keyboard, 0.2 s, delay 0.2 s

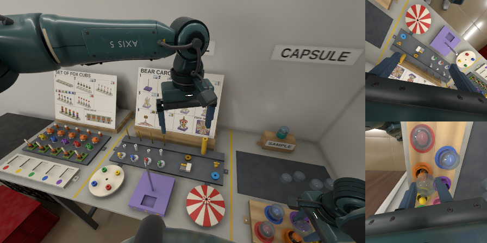R 359 531 141, 0 100 0, -1 0 100, 41. L 10 268 303, 0 100 0, -98 0 -17, 110. Base. Head -10 40. Camera 629, 0 64 77, 100 0 0

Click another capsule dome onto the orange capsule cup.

R> f4 x8
